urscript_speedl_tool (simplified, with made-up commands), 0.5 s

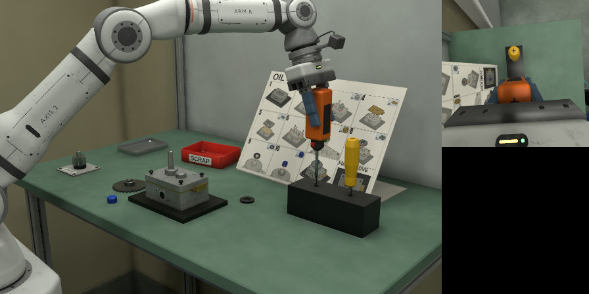R 210 265 1087, 24 94 -23, -69 0 -72, 42. Camera 491, -1 29 96, 100 2 0

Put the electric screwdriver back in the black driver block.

speedl(in_tool([-0.026, 0.000, 0.074, 0.00, 0.00, 0.00]), a=5)
rq_move(181)
